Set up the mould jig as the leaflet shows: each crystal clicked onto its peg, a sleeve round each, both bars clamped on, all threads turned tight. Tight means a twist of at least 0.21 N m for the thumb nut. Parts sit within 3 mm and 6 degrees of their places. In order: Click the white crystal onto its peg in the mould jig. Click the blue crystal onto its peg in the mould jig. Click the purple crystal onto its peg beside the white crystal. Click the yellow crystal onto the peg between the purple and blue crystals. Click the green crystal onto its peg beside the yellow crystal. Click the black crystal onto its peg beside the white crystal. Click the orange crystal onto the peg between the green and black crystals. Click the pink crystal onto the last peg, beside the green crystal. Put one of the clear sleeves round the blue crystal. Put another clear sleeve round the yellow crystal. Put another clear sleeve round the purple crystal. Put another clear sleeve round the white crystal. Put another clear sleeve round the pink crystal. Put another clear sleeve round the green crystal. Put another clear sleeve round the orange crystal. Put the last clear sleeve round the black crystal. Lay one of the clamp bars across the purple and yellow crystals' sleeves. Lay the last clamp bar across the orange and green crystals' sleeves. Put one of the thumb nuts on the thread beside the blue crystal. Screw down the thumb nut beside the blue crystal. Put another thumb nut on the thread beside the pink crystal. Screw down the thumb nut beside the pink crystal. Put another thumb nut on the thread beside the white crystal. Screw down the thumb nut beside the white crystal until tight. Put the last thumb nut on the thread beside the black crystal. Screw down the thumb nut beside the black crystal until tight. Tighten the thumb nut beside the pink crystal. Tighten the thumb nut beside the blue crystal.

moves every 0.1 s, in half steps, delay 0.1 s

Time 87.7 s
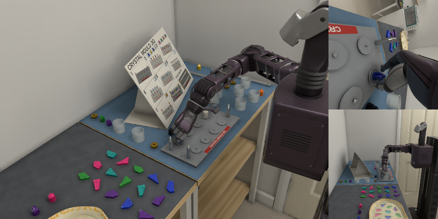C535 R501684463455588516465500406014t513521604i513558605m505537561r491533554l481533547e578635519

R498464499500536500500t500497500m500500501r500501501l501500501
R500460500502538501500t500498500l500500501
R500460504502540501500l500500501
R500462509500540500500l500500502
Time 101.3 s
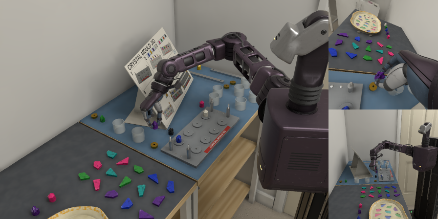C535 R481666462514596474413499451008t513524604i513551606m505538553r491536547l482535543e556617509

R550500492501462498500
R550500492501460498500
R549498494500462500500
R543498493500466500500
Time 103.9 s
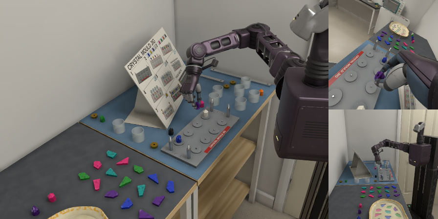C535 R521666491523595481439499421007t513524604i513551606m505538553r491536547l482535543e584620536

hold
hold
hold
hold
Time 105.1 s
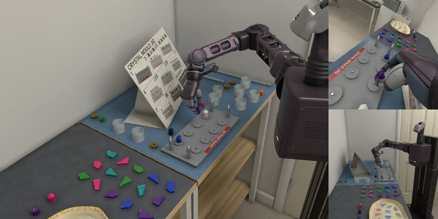C535 R520673489524595481439500421007t513524604i513551606m505538553r491536547l482535543e584621537

R501536498502500501500
R501520498
hold
hold
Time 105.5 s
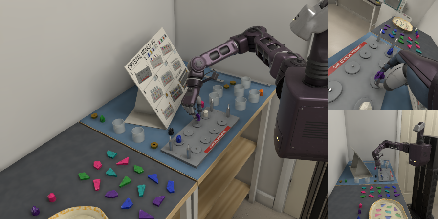C535 R520680490524595482439500421007t513524604i513551606m505538553r491536547l482535543e583623537

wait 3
R499498497
hold
R499498497
hold
hold
R497508497t500510497i502489496r500501500
R495516496
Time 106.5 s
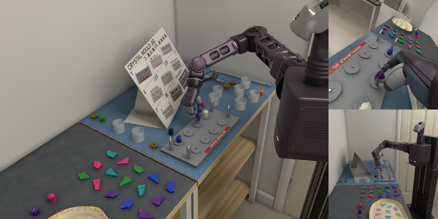C535 R520680489524596482439500421007t513524604i513551606m505538553r491536547l482535543e583623537

R497520497
R499516497
R501508498
hold
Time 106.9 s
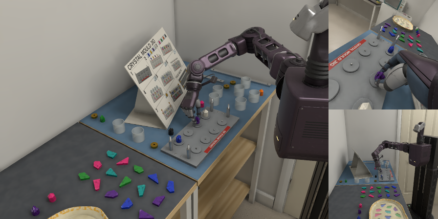C535 R519683489524596482439500421008t513524604i514550605m505538553r491536547l482535543e582624537

hold
R502504496t501513497i502488496
R502510496t502519494i503481492
R501512498t502520493i503480491
R501512498t502521493i502480491
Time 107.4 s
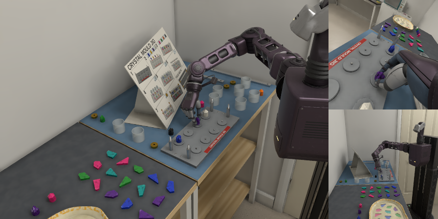C535 R520685489524596482439500421007t513524604i515550605m505538553r491536547l482535543e582624537

R501516498
R501518498
R503510499
R503500497
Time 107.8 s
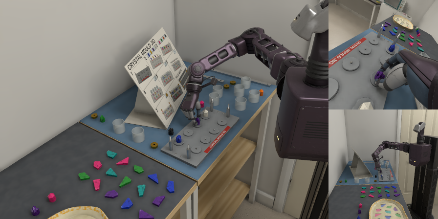C535 R519685489523596482439500421006t514524604i517548605m505538553r491536547l482535543e581625537

R501494498
R501490498500500500500
R500490496t502519493i499481491
hold
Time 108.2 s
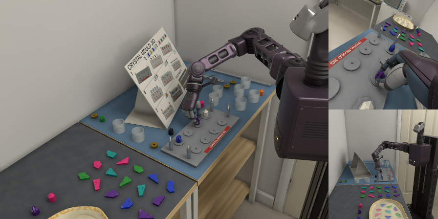C535 R520685489524595482439500421005t512526604i518548605m505538553r491536547l482535543e582625537

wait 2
R501500498
hold
R501498498t505519493i500482491
hold
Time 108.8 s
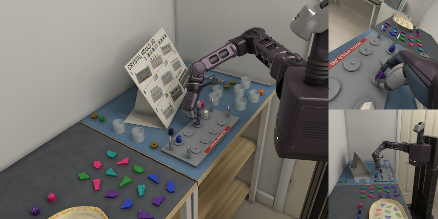C535 R520685489523596482439500421005t511525604i517547605m505538553r491536547l482535543e582625537

Rt503512497i500488495
R496496500t501502499i501498499
R496492500t501499500i502502500
Rt500497500i501504500
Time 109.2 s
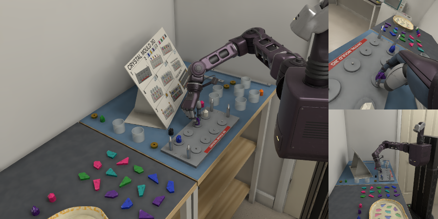C535 R520684489523596482439500421006t511524604i516548605m505538553r491536547l482535543e582625537

Rt501495500i501507500m500500501r500499501l500500501
Ri499508500m500499505r500500503l500499503
Ri497507500m500498506r500499504l500499502
Rt501501500i497503500m500499506r501497504l501498504
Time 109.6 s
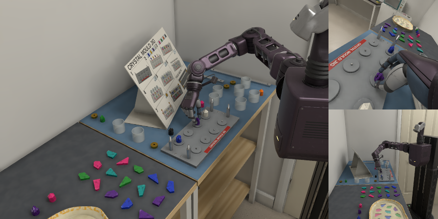C535 R520683489523596482439500421014t511520604i517555605m505537554r491536548l481535544e582624537

Ri497501500m500500505r500498505l500500503
Rr500499504
R501486498502502501500t501498500i499503500l500500502
R500456500503510503500m500500501r500500502
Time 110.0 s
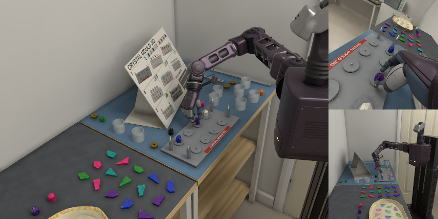C535 R520683489523596482439500421014t512520604i513558605m505536561r492533554l481534548e582624537

R498426505506516507500t500498500
R493406515509520509500l501500501
R489398526509522509500
R482398536509524509500
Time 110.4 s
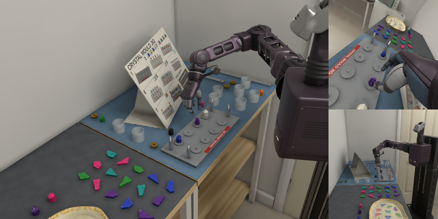C535 R519670491517597484431500427018t513518604i513561605m505536562r492533555l482533549e588622537

R474406548509524509500
R468414560511524509500
R464424569512524508500
R464436576512524508500
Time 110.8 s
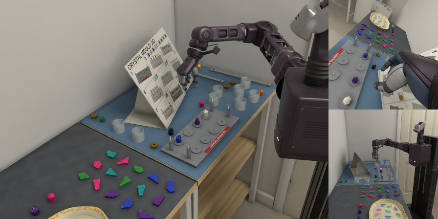C535 R514650501508599488420500440018t513518604i513561605m505536562r492533556l482533550e590619537

R462446584512524508500e488480497
R463454591513524506500e482478496
R464462594513524506500e482482496
R469472598513524506500e482486496
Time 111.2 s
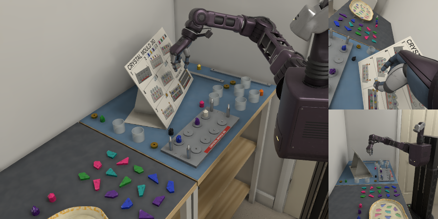C535 R506638519502600495411500455018t513518604i513561605m505536562r492533556l482533550e588614537

R476480603515522505500e482488496
R484486605515524505500e484490497
R492490606515524505500
R503496606516524503500
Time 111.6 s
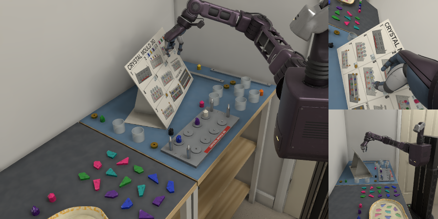C535 R500633541499600504404500471018t513518604i513561605m505536562r492533556l482533550e584612536

R511500608516524503500
R520506606516524503500
R530510604517524501500
R541514599517524501500
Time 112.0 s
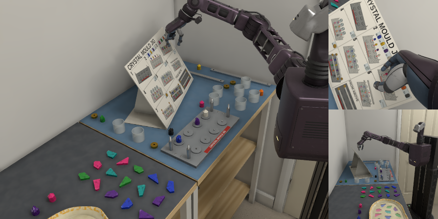C535 R502633564498599514401499488018t513518604i513561605m505536562r492533556l482533550e582611536

R549520596516524498500
R555526593516524498500
R558532590516524498500e523508502
R561540584516524498500
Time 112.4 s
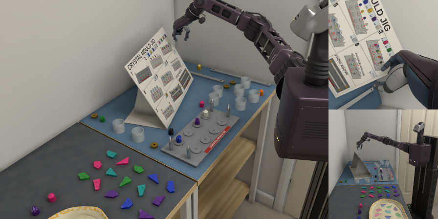C535 R511637584501597523400500505018t513518604i513561605m505536562r492533556l482533550e584613536

R560546575516524498500
R558558570515524496500
R555568564515524496500
R548582554515524496500
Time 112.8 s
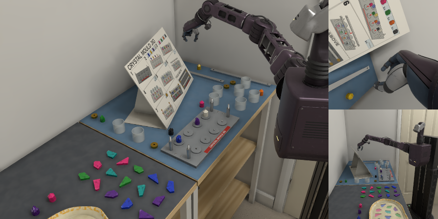C535 R524647602507594533403500522018t513518604i513561605m505536562r492533556l482533550e589617537

R538590541515524496500
R528594530513522495500
R520594520511522496500
R509582509511518496500
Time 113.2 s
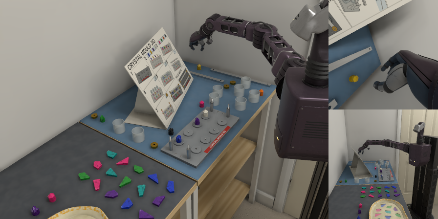C535 R533665612517590539408500539018t513518604i513561605m505536562r492533556l482533550e592622538

R504560500508512497500
R502530496
hold
R500498496500502500500
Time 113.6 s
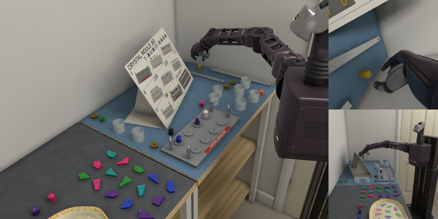C535 R534678614523588542412500547018t513518604i513561605m505536562r492533556l482533550e590625538

hold
hold
hold
R500510496
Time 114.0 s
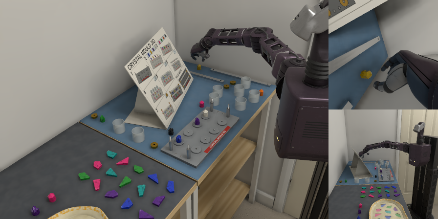C535 R534678614523588542412500548018t513518604i513561605m505536562r492533556l482533550e590625538

R499524493
R501536494
R500540496
R502536496
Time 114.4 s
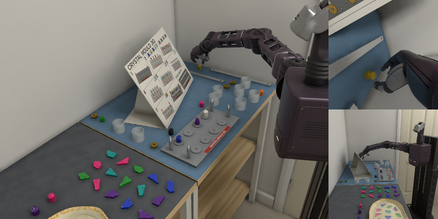C535 R534683613523588542412500548018t513518604i513561605m505536562r492533556l482533550e589626538

R500526496
R500512496
hold
R502498496
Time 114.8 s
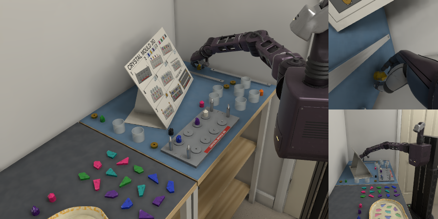C535 R534689613523588542412500548018t513518604i513561605m505536562r492533556l482533550e587628537

Rt500505500i500496500
hold
Ri500496500
Rt500504500i500496500
Rt500503500i500496500
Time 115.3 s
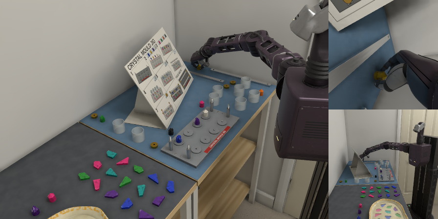C535 R534689613523588542412500548012t513523604i513557605m505536562r492533556l482533550e587628537

Rt500503500i500496500
Rt500503500i500496500
Rt500504500i500495500
Rt500501500i500499500
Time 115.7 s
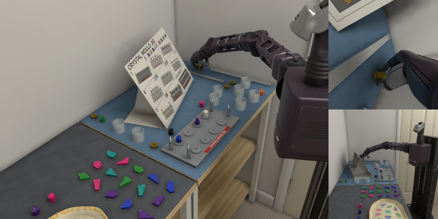C535 R534689613523588542412500548007t513525604i513554605m505536562r492533556l482533550e587628537

Rt501505498i501495498r500500499
Rt501509497i502491497m500500497r500500497l500500498
Rt501510497i502490497
Ri501490497
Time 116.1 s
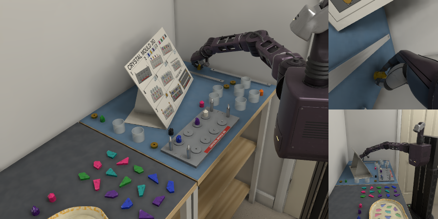C535 R534689613523588542412500548006t513526604i513552605m505536562r492534555l482533549e587628537

Rm500500497r500500498l501500498
Rr500500498
Rm500500497r500500498l501500498
hold
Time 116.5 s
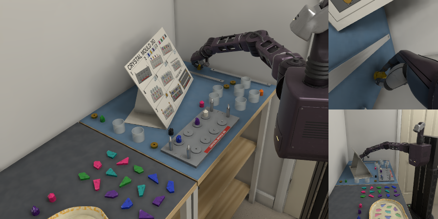C535 R534689613523588542412500548005t513526604i513552605m506537557r492533552l483533547e587628537

Rm500500497r500500498l500500498
hold
hold
Rm500501498r500501498l500501498
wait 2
R499464493500490500500
R498428490500478500500
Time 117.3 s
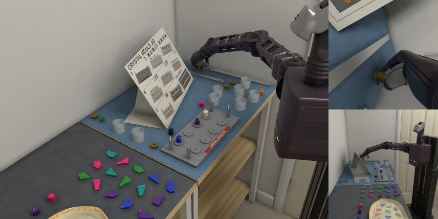C535 R534689613523588542412500548006t513526604i513552605m506538553r492534548l482534543e587628537

R493402481502472501500r500501499l500501500
R485396476500470500500
R475396467500468500500
R466402458500466500500
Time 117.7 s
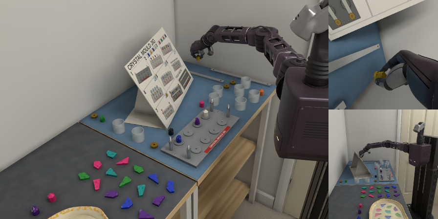C535 R532671611515588546405500532006t513526604i513552605m506538553r492535547l482535543e595624538

R460408447500466500500r499501500
R453418439500468500500
R447428432500468500500
R441438425500468500500e484480497
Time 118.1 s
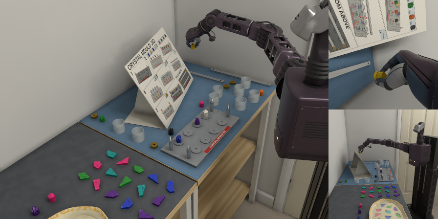C535 R524652601504588548400500508006t513526604i513552605m506538553r491535547l482535543e596621538

R442448419498468499500e484478497
R441454412498468499500
R444464411500468500500
R443470407500466500500
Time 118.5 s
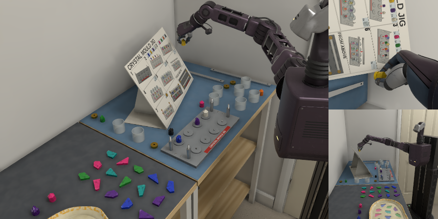C535 R512641585493588548401500485006t513526604i513552605m506538553r491536547l482535543e593618537

R449478403498468499500
R455482396498468499500
R464488394499468502500
R470492392499466502500
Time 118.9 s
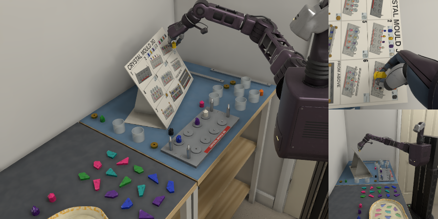C535 R500636565482588545407500463006t513526604i513552605m506538553r491536547l482535543e589616537

R479496390500466500500
R487500389500466500500e498494499
R495504388498468499500e503492499
R504508388498468499500
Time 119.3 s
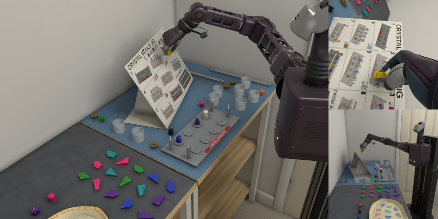C535 R495635542472587540419500441006t513526604i513552605m506538553r491536547l482535543e588615537

R513514389498468499500
R519518390497466501500
R523522394497466501500
R528528394498468499500
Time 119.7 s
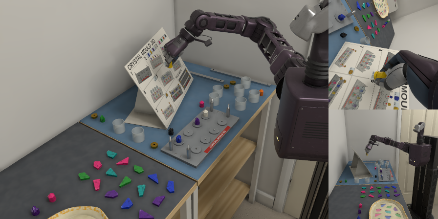C535 R497637519463587532435500424006t513526604i513552605m506538553r491536547l482535543e589615537

R532538396500468500500
R533544403500466500500
R535554408498466499500
R534562414498466499500
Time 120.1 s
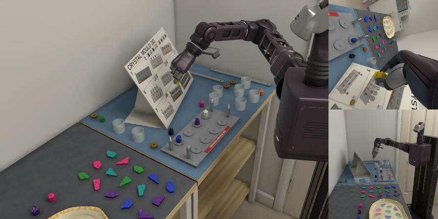C535 R503645498457587523454501411006t513526604i513552605m506538553r491536547l482535543e589617537

R529574425498468499500
R527586435498468499500
R520596450498468499500e486512498
R515596463500468500500e478516499
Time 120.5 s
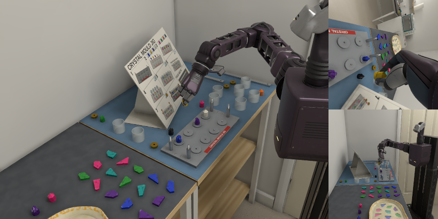C535 R509660482453588512476500403006t513526604i513552605m506538553r491536547l482535543e587620537

R509584480499474502500e483520499
R505572489500478500500e483520499
R502540495500488500500e492510499
R502514496
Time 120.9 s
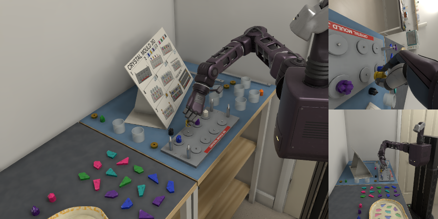C535 R511678477452588502496500400006t513526604i513552605m506538553r491536547l482535543e583624537

hold
hold
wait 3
R500500500
hold
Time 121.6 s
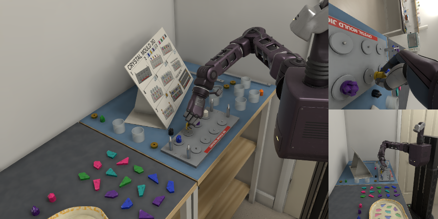C535 R512680476452588501497500400006t513526604i513552605m506538553r491536547l482535543e583624537

hold
Rt500510497
hold
R499504497
